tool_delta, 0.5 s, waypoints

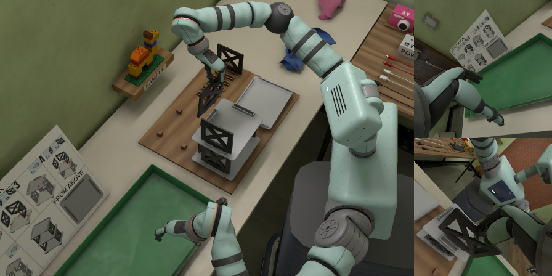R 33 1157 1024, -5 100 -8, 84 0 -55, 2, tips 12 31 104, 17 46 105, 3 46 105. L -58 1234 550, 0 100 0, 98 0 -21, 81, tips 13 10 103, 18 -89 104, 3 -90 105. Base. Camera 1478, 1 82 58, 100 -1 0

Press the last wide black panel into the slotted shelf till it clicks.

R502500539501500498498t501513496i499491496m500495498 L501500500 B500500500
